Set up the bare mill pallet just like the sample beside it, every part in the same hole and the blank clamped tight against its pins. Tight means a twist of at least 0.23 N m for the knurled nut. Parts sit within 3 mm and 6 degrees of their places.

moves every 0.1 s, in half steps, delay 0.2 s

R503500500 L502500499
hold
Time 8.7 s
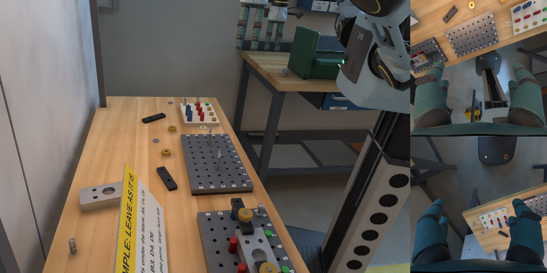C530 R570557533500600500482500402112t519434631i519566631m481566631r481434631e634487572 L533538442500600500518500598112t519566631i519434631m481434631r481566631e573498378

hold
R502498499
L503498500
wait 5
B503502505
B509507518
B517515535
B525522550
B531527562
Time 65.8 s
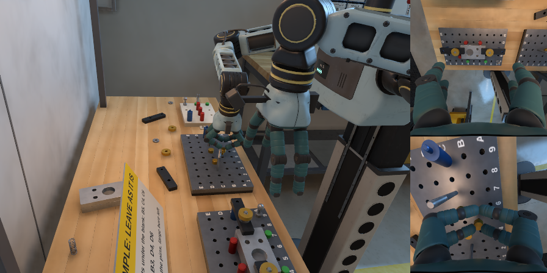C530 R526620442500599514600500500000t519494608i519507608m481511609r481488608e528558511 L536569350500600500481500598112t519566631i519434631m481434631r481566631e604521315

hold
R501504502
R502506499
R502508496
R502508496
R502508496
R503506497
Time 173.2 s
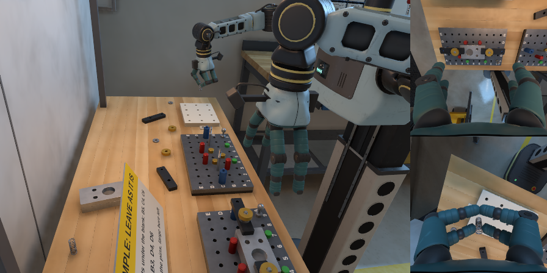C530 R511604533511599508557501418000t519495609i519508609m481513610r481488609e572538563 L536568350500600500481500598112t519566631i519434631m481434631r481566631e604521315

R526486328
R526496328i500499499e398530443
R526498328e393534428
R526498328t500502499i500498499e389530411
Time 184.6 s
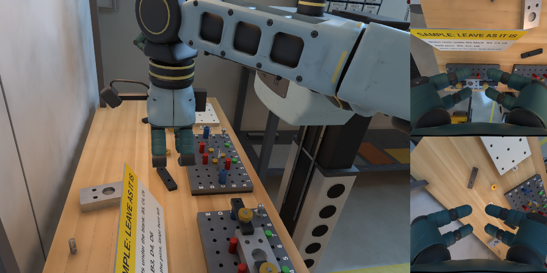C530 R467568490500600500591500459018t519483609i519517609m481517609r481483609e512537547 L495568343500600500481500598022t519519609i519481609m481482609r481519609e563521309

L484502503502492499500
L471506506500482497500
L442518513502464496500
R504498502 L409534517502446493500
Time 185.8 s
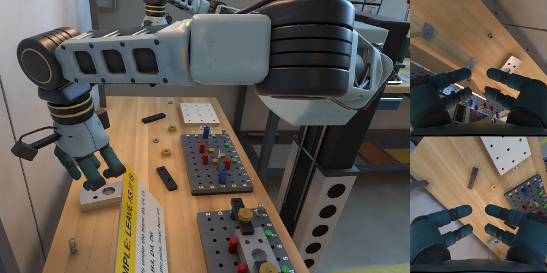C530 R466569490500600500591500459018t519483609i519517609m481517609r481483609e512537547 L459588350509599509421502561022t519519609i519481609m481482609r481518609e528519326

L480602504
L493602501
L500598500
L503590497
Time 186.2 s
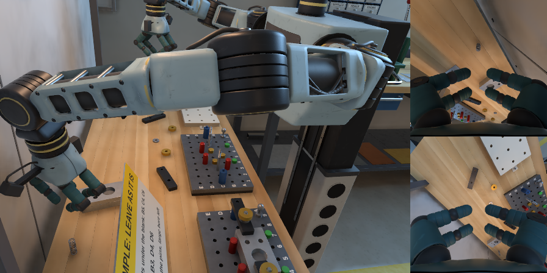C530 R466569490500600500591500459018t519483609i519517609m481517609r481483609e512537547 L449606352507599513410501543022t519519609i519481609m481482609r481518609e518531334

L504570499
L504550499
hold
L503512500
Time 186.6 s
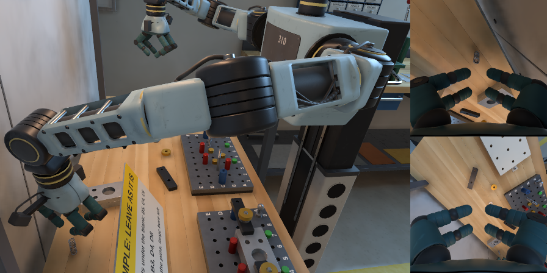C530 R466569490500600500591500459018t519483609i519517609m481517609r481483609e512537547 L449619352507599513410501543022t519519609i519481609m481482609r481518609e516538336

hold
hold
hold
hold
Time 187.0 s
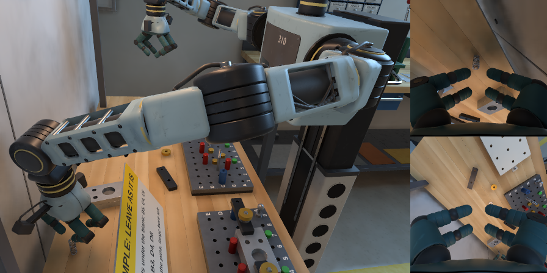C530 R466569490500600500591500459018t519483609i519517609m481517609r481483609e512537547 L449621352506599513410500543022t519519609i519481609m481482609r481518609e516538336

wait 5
L503498497
hold
hold
hold
L506504498
L509510498
L510520497
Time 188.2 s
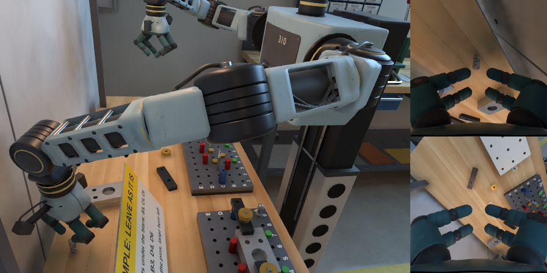C530 R466569490500600500591500459018t519483609i519517609m481517609r481483609e512537547 L449621352506599513410500543022t519519609i519481609m481482609r481518609e516538336

L509526498
L506526498
L503520500
L503512500
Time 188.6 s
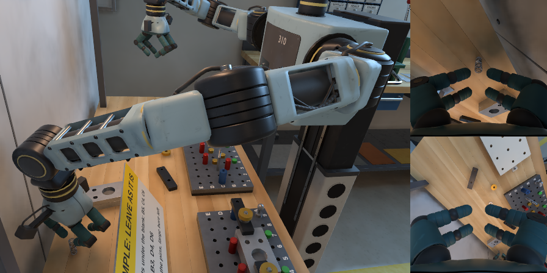C530 R466569490500600500591500459018t519483609i519517609m481517609r481483609e512537547 L450625351506599513410500543022t519519609i519481609m481482609r481518609e517540336

hold
L503502500
Lt500495500i500505500m500505500r500495500
hold
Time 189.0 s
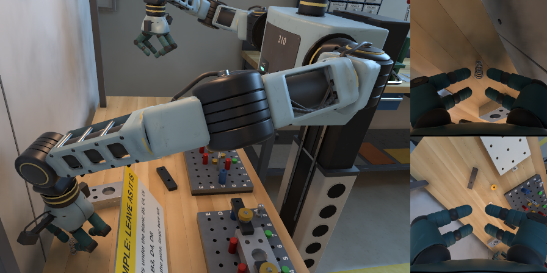C530 R466569490500600500591500459018t519483609i519517609m481517609r481483609e512537547 L450627351506599513410500543022t519519609i519481609m481482609r481518609e516541336

Lt500495500i500505500m500505500r500495500
Lt500495500i500505500m500505500r500495500
Lt500495500i500505500m500505500r500495500
Lt500500499i500500499m500505500r500495500
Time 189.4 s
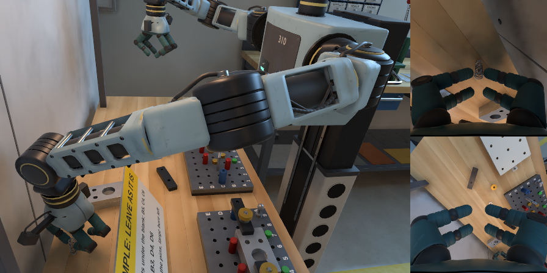C530 R466569490500600500591500459018t519483609i519517609m481517609r481483609e512537547 L450627351506599513410500543012t519514609i519486609m481486609r481514609e516541336

Lt500501499i500500499m500505500r500495500
Lm500505500r500495500
Lt500499499i500502499m500501499r500499499
Lt500497499i500504498m500502498r500498498
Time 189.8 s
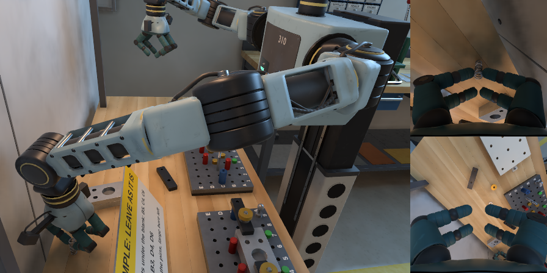C530 R466569490500600500591500459018t519483609i519517609m481517609r481483609e512537547 L450627352506599513410500543011t519513609i519486609m481492609r481508609e516541336

Lt500495497i500506496m500504496r500496496
Li500507496m500505496r500495496
Lt500495498i500507496
L503494500t500496498
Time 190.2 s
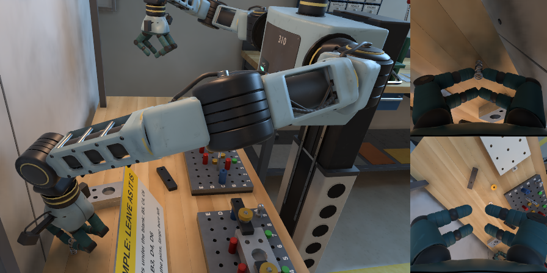C530 R466569490500600500591500459018t519483609i519517609m481517609r481483609e512537547 L450627352506599513410500543008t519512608i519487609m481494608r481506608e516541336

L503490500
L503478500
L504468499e500480497
L504460499e499474496
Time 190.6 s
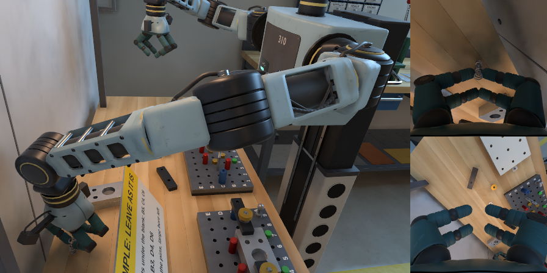C530 R466569490500600500591500459018t519483609i519517609m481517609r481483609e512537547 L450626352506599513410500543007t519511609i519488609m481494608r481506608e516541336

L502460499
L503472500
hold
L503492500
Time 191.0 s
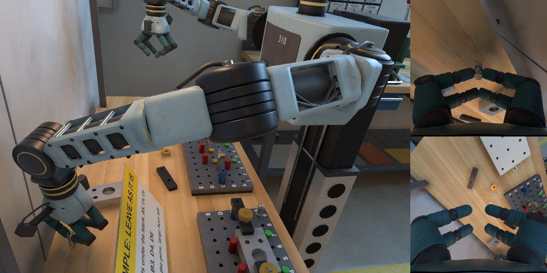C530 R466569490500600500591500459018t519483609i519517609m481517609r481483609e512537547 L450621351506599512410500543007t519511609i519488609m481494608r481506608e517536335

hold
hold
hold
L503488500
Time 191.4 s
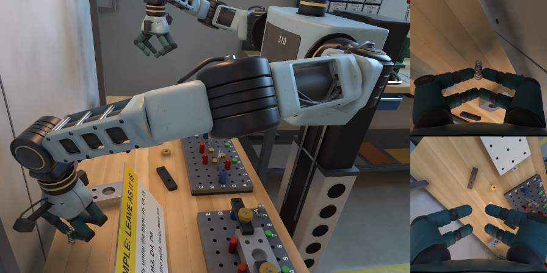C530 R466569490500600500591500459018t519483609i519517609m481517609r481483609e512537547 L450619351506599513410500543007t519511609i519488609m481494608r481506608e517536335

L503474500
L502446499
L502422499
L503400497
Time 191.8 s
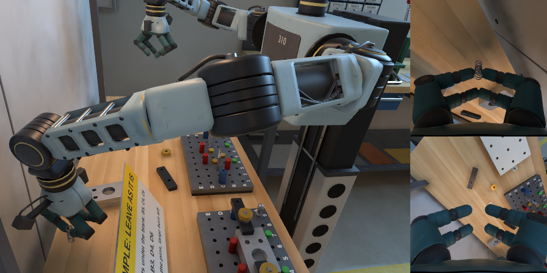C530 R466569490500600500591500459018t519483609i519517609m481517609r481483609e512537547 L450617352506599513410500543007t519511609i519488609m481494608r481506608e517535335

L506388500
L512382508
L524380522
L549380545500498497500
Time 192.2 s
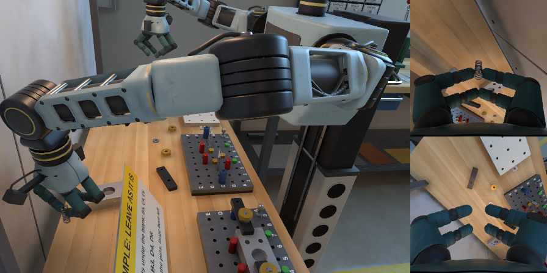C530 R466569490500600500591500459018t519483609i519517609m481517609r481483609e512537547 L450600352506599512410500543007t519511609i519488609m481494608r481506608e520527332

L574386568e546432477
L598404590500496497500e553432476
L615426607
L625456614502496499500
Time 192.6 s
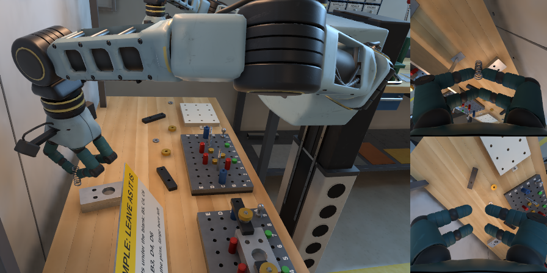C530 R466569490500600500591500459018t519483609i519517609m481517609r481483609e512537547 L459583360505599512409500542007t519511609i519488609m481494608r481506608e527516328

L629476619502496499500
L629492619502496499500
L629496619500496497500e515468505
L630498621502496496500e506464516
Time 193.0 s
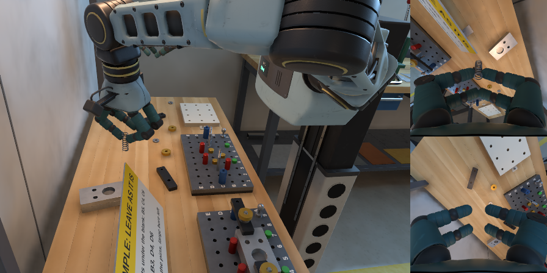C530 R466569491500600500591500459018t519483609i519517609m481517609r481483609e512537547 L475577376504599512408499540007t519511609i519488609m481494608r481506608e533511325

L630500621502496496500
L631506619503496497500
L631514619503496497500
L630532618503496497500
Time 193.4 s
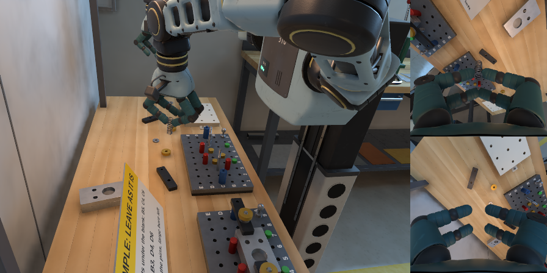C530 R466569491500600500591500459018t519483609i519517609m481517609r481483609e512537547 L497577397505599512407500538007t519511609i519488609m481494608r481506608e535504328

L625552614503496497500e451464587
L610576601
L592590582503498497500
L565596555503498497500
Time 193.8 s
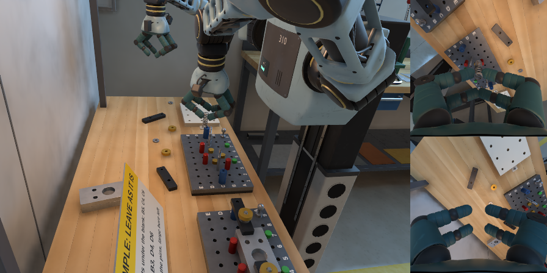C530 R466568490500600500591500459018t519483609i519517609m481517609r481483609e512537547 L513582413504599512407500536007t519511609i519488609m481494608r481506608e531499336

L542594530
L523576512
L514554504
L508532501
